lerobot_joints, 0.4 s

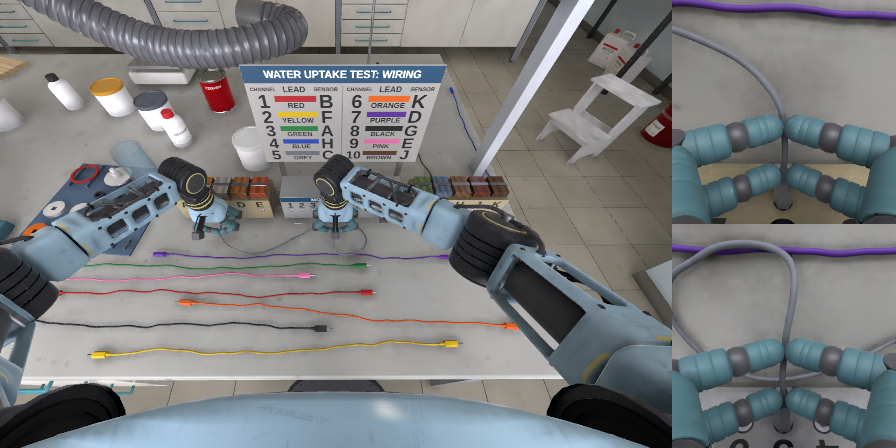R joints 58 3 -76 58 53 -80 -37, 522 3 26, 8 0 -100, -2 100 0, 0, tips 19 -7 109, 19 9 109, -19 9 109, -19 -9 109. L joints 49 49 -66 80 64 -73 -62, 521 312 25, 9 0 -100, 0 100 0, 0, tips 19 8 109, 19 -8 109, -19 -9 109, -19 9 109. Torso joints 855. Base. Head 0 56. Camera 122 2 643, 56 0 -83, 0 -100 0
{"right_j1.pos": 57.9, "right_j2.pos": 3.2, "right_j3.pos": -76.5, "right_j4.pos": 58.2, "right_j5.pos": 53.1, "right_j6.pos": -79.6, "right_j7.pos": -36.8, "right_grip.pos": 0, "right_thumb_x.pos": 18.6, "right_thumb_y.pos": -7.5, "right_thumb_z.pos": 109.0, "right_index_x.pos": 18.6, "right_index_y.pos": 8.5, "right_index_z.pos": 109.0, "right_middle_x.pos": -18.6, "right_middle_y.pos": 8.7, "right_middle_z.pos": 108.8, "right_ring_x.pos": -18.6, "right_ring_y.pos": -9.1, "right_ring_z.pos": 108.7, "left_j1.pos": 49.4, "left_j2.pos": 48.9, "left_j3.pos": -66.1, "left_j4.pos": 79.6, "left_j5.pos": 63.7, "left_j6.pos": -73.2, "left_j7.pos": -61.6, "left_grip.pos": 0, "left_thumb_x.pos": 18.6, "left_thumb_y.pos": 7.8, "left_thumb_z.pos": 109.0, "left_index_x.pos": 18.6, "left_index_y.pos": -8.3, "left_index_z.pos": 109.0, "left_middle_x.pos": -18.6, "left_middle_y.pos": -9.4, "left_middle_z.pos": 108.9, "left_ring_x.pos": -18.6, "left_ring_y.pos": 9.2, "left_ring_z.pos": 108.6, "t1.pos": 855.1, "forward.pos": 0.0, "left.pos": 0.0, "turn_left.pos": 0.0, "pan.pos": 0.0, "tilt.pos": 56.2}

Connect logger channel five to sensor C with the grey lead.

{"right_j1.pos": 57.8, "right_j2.pos": 3.5, "right_j3.pos": -76.4, "right_j4.pos": 58.9, "right_j5.pos": 53.1, "right_j6.pos": -79.9, "right_j7.pos": -36.6, "right_grip.pos": 13, "right_thumb_x.pos": 18.6, "right_thumb_y.pos": -15.5, "right_thumb_z.pos": 109.0, "right_index_x.pos": 18.6, "right_index_y.pos": 15.5, "right_index_z.pos": 109.0, "right_middle_x.pos": -18.6, "right_middle_y.pos": 15.0, "right_middle_z.pos": 108.9, "right_ring_x.pos": -18.6, "right_ring_y.pos": -16.6, "right_ring_z.pos": 108.5, "left_j1.pos": 49.4, "left_j2.pos": 49.1, "left_j3.pos": -66.0, "left_j4.pos": 79.9, "left_j5.pos": 63.8, "left_j6.pos": -73.5, "left_j7.pos": -61.5, "left_grip.pos": 13, "left_thumb_x.pos": 18.6, "left_thumb_y.pos": 15.8, "left_thumb_z.pos": 109.0, "left_index_x.pos": 18.6, "left_index_y.pos": -14.5, "left_index_z.pos": 108.9, "left_middle_x.pos": -18.6, "left_middle_y.pos": -16.0, "left_middle_z.pos": 108.8, "left_ring_x.pos": -18.6, "left_ring_y.pos": 16.7, "left_ring_z.pos": 109.5, "t1.pos": 855.1, "forward.pos": 0.0, "left.pos": 0.0, "turn_left.pos": 0.0, "pan.pos": 0.2, "tilt.pos": 56.1}
